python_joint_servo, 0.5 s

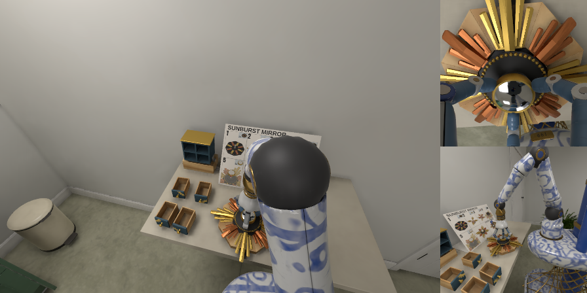R joints -38 21 -32 126 18 38 130, 413 62 57, -1 0 -100, -72 -69 1, 53, tips 0 -34 139, 30 18 138, -30 17 137. Torso joints 501. Base. Camera 26 155 716, 78 4 -63, 5 -100 0
arm.servo_j([-0.659, 0.368, -0.550, 2.194, 0.308, 0.662, 2.268])
arm.gripper.move(0.053)
arm.move_thumb(0.000, -0.034, 0.139)
arm.move_index(0.030, 0.018, 0.138)
arm.move_middle(-0.030, 0.017, 0.137)
torso.move(0.501)
base.move(0.000, 0.000, 0.000)

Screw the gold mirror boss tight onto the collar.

arm.servo_j([-0.503, 0.345, -0.372, 2.190, 0.203, 0.651, 1.605])
arm.gripper.move(0.060)
arm.move_thumb(0.000, -0.038, 0.143)
arm.move_index(0.033, 0.020, 0.143)
arm.move_middle(-0.032, 0.019, 0.142)
